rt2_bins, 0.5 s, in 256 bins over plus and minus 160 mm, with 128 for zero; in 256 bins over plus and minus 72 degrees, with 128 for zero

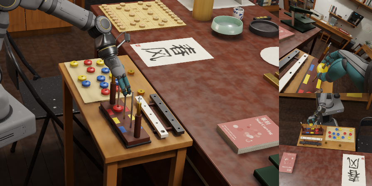R 407 -279 148, 28 -16 -95, -49 -87 0, 29, tips 13 19 104, 20 60 105, 5 60 105. Base. Camera -472 -1236 944, 60 60 -53, 74 -67 6

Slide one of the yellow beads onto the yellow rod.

0 128 128 67 128 128 128 215 127 125 128 128 129 128 128 128 128 128 128 128
